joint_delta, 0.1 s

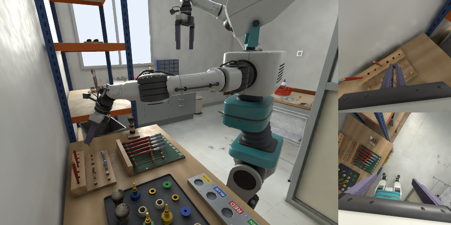R joints 146 -4 -123 44 152 -111 42, 440 -28 1338, 0 0 -100, 0 -100 0, 128. L joints 89 67 -100 79 65 -62 61, 579 565 935, 38 33 -86, 65 -76 0, 9. Torso joints 399. Base. Camera -148 869 1316, 59 -73 -34, -78 -62 -2

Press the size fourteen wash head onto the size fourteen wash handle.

R500499500498500499500500 L531583500572504481471491 B500500500
